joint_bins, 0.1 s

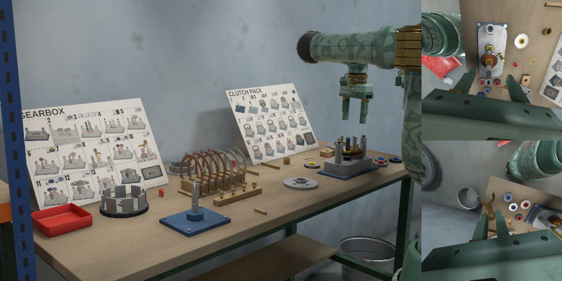R joints 96 83 -96 128 120 -104 50, 347 -367 204, -1 0 -100, -47 88 0, 17. L joints 96 1 -97 94 120 -100 22, 388 -65 188, 1 1 -100, 98 -19 1, 67. Torso joints 357. Base. Camera -457 1378 466, 72 -66 -22, -67 -74 0

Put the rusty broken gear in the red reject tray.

128 128 128 128 128 128 128 1 123 127 126 127 121 131 128 154 128 128 128 128
